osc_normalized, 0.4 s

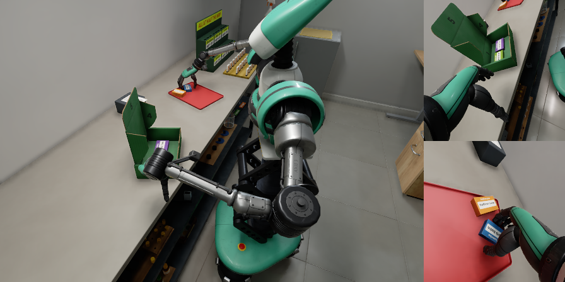R 439 -577 875, 2 -8 -100, 97 25 0, 66, tips 15 6 125, 21 87 125, 4 87 126, -12 88 122, -27 86 110. L 427 315 979, 0 -1 -100, -45 89 -1, 96, tips 15 12 123, 21 -106 124, 4 -106 126, -13 -107 122, -28 -104 102. Base. Camera 261 836 1594, 1 -77 -63, -100 -3 3

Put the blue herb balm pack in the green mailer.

[0.005, -0.002, -0.006, 0.009, 0.005, 0.000, -0.21, 0.001, 0.023, 0.000, 0.000, -0.032, 0.000, 0.000, -0.032, 0.000, 0.000, -0.032, 0.000, -0.001, -0.032, 0.003, 0.000, 0.000, 0.000, 0.000, 0.000, 0.000, -1.00, 0.000, 0.000, 0.000, 0.000, 0.000, 0.000, 0.000, 0.000, 0.000, 0.000, 0.000, 0.000, 0.000, 0.000, 0.000, 0.000, 0.000, 0.000]
